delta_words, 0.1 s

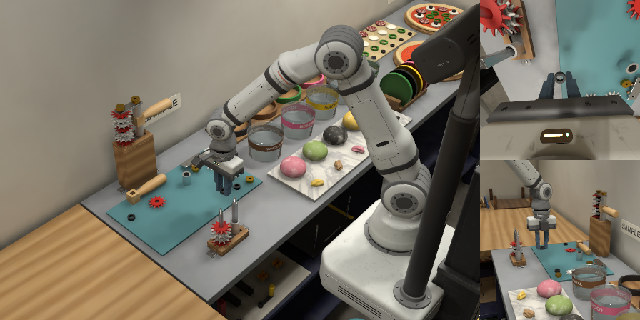R -43 1102 1240, 0 100 0, -75 0 66, 21. Base. Camera 1190, 0 63 78, 100 0 0

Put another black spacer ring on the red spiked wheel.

R left 1 up 38 near 43 tipaway 0 close 5 B500500500
